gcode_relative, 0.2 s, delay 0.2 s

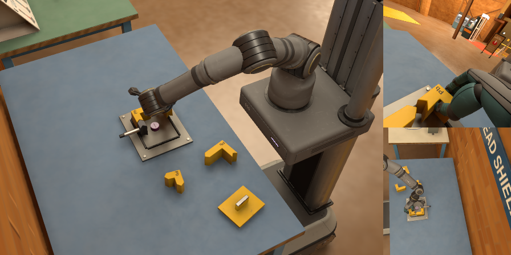R 405 -167 55, 7 -36 -93, -93 -36 7, 15, tips 14 24 104, 15 53 104, 3 51 105. Base. Camera 746 716 1082, -28 -57 -77, -90 44 0

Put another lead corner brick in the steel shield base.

G91 G1 X2.9 Y-0.7 Z-2.0 A0.0 B-0.6 C-2.2 S0.0
